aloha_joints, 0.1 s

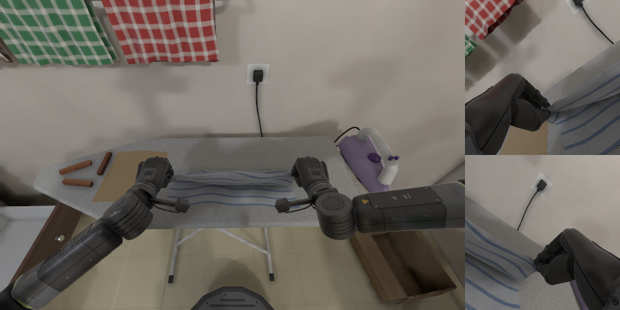R joints 78 54 -119 130 -14 -77 110, 438 -193 967, 50 0 -87, 87 0 50, 0, tips 15 43 122, 22 47 125, 4 46 125, -12 47 122, -28 49 110. L joints 7 42 -36 130 -15 -63 59, 437 194 967, 50 0 -87, -87 0 -50, 0, tips 16 -37 123, 21 -49 125, 4 -44 124, -12 -47 122, -27 -49 110. Torso joints 384. Base. Head 0 49. Camera 69 0 1478, 66 0 -75, 0 -100 0
[0.124, 0.737, -0.622, 2.269, -0.260, -1.107, 1.027, 0.00, 0.016, -0.037, 0.123, 0.021, -0.049, 0.125, 0.004, -0.044, 0.124, -0.012, -0.047, 0.122, -0.027, -0.049, 0.110, 1.353, 0.943, -2.080, 2.267, -0.236, -1.338, 1.924, 0.00, 0.015, 0.043, 0.122, 0.022, 0.047, 0.125, 0.004, 0.046, 0.125, -0.012, 0.047, 0.122, -0.028, 0.049, 0.110, 0.384, 0.000, 0.000, 0.000, 0.000, 0.851]

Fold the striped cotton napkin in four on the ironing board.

[0.044, 0.749, -0.634, 2.266, -0.378, -1.049, 1.099, 0.00, 0.020, -0.072, 0.105, 0.018, -0.026, 0.114, 0.005, -0.037, 0.120, -0.012, -0.048, 0.122, -0.027, -0.049, 0.110, 1.288, 0.938, -2.108, 2.263, -0.347, -1.380, 1.966, 0.00, 0.020, 0.072, 0.105, 0.018, 0.026, 0.114, 0.005, 0.036, 0.119, -0.012, 0.047, 0.122, -0.028, 0.049, 0.110, 0.384, 0.000, 0.000, 0.000, 0.003, 0.851]
